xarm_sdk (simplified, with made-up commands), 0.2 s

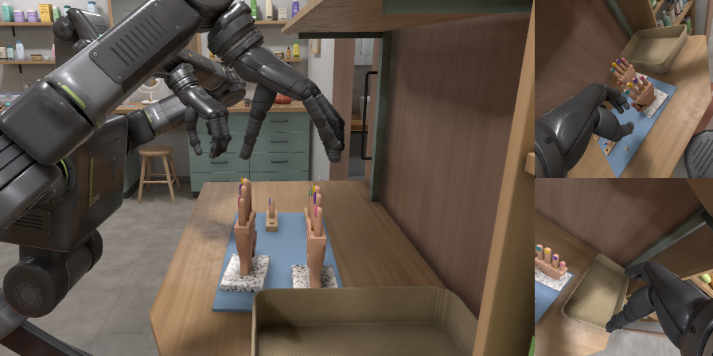R 519 -297 345, 1 -1 -100, 100 -1 1, 96, tips 15 -12 123, 21 106 124, 4 106 125, -13 107 122, -28 104 102. L 345 19 269, 0 0 -100, -90 43 0, 25, tips 15 -26 124, 24 -67 125, 6 -67 125, -10 -40 66, -21 -39 59. Camera 513 -839 475, -4 95 -30, 100 4 -1
right.set_servo_cartesian([519.0, -297.5, 344.6, 179.6, 0.6, 89.6])
right.set_gripper_position(850)
right.move_thumb(14.9, -12.0, 123.1)
right.move_index(21.1, 105.7, 124.2)
right.move_middle(3.9, 106.3, 125.3)
right.move_ring(-12.5, 106.7, 121.6)
right.move_little(-28.1, 104.4, 102.2)
left.set_servo_cartesian([345.1, 19.0, 268.6, -179.8, -0.1, -115.4])
left.set_gripper_position(225)
left.move_thumb(15.5, -26.5, 124.0)
left.move_index(23.9, -67.0, 125.2)
left.move_middle(5.8, -66.8, 125.5)
left.move_ring(-9.7, -39.8, 65.8)
left.move_little(-21.4, -38.9, 59.5)

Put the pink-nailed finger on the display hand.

finish()
